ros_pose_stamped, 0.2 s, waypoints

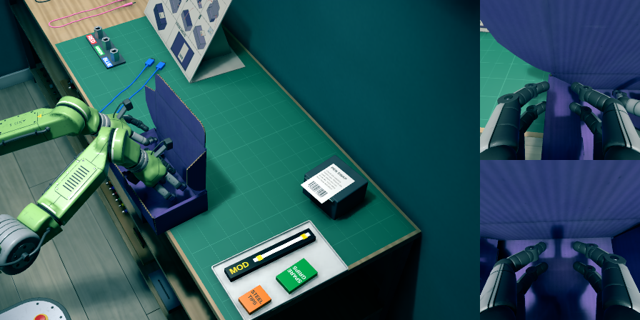R 580 -31 828, 53 3 -85, 4 -100 0, 40, tips 19 -28 147, 18 28 146, -18 29 147, -18 -29 147. L 573 111 866, 70 6 -71, 5 -100 -3, 32, tips 19 24 147, 18 -24 147, -18 -27 147, -18 24 146. Base. Camera 204 -1009 2033, 35 58 -73, 86 -51 0
right_pose: {position: {x: 0.5798, y: -0.0315, z: 0.8279}, orientation: {x: -0.961, y: -0.020, z: -0.275, w: 0.007}}
right_gripper: {position: 0.0401}
right_thumb: {thumb_x: 0.0186, thumb_y: -0.0284, thumb_z: 0.1470}
right_index: {index_x: 0.0184, index_y: 0.0278, index_z: 0.1461}
right_middle: {middle_x: -0.0184, middle_y: 0.0293, middle_z: 0.1468}
right_ring: {ring_x: -0.0184, ring_y: -0.0285, ring_z: 0.1469}
left_pose: {position: {x: 0.5729, y: 0.1113, z: 0.8663}, orientation: {x: -0.925, y: -0.016, z: -0.379, w: 0.024}}
left_gripper: {position: 0.0324}
left_thumb: {thumb_x: 0.0185, thumb_y: 0.0241, thumb_z: 0.1467}
left_index: {index_x: 0.0184, index_y: -0.0243, index_z: 0.1465}
left_middle: {middle_x: -0.0184, middle_y: -0.0266, middle_z: 0.1468}
left_ring: {ring_x: -0.0184, ring_y: 0.0240, ring_z: 0.1464}
base: {forward: 0.0000, left: 0.0000, turn_left: 0.000}

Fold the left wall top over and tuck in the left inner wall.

right_pose: {position: {x: 0.5781, y: -0.0327, z: 0.8116}, orientation: {x: -0.963, y: -0.020, z: -0.270, w: 0.007}}
right_gripper: {position: 0.0405}
right_index: {index_x: 0.0184, index_y: 0.0277, index_z: 0.1461}
right_middle: {middle_x: -0.0184, middle_y: 0.0243, middle_z: 0.1478}
right_ring: {ring_x: -0.0184, ring_y: -0.0273, ring_z: 0.1473}
left_pose: {position: {x: 0.5739, y: 0.1107, z: 0.8548}, orientation: {x: -0.917, y: -0.014, z: -0.399, w: 0.027}}
left_gripper: {position: 0.0304}
left_thumb: {thumb_x: 0.0185, thumb_y: 0.0212, thumb_z: 0.1467}
left_index: {index_x: 0.0184, index_y: -0.0236, index_z: 0.1466}
left_middle: {middle_x: -0.0184, middle_y: -0.0236, middle_z: 0.1463}
left_ring: {ring_x: -0.0184, ring_y: 0.0232, ring_z: 0.1464}
base: {forward: -0.0001, left: 0.0000, turn_left: 0.000}
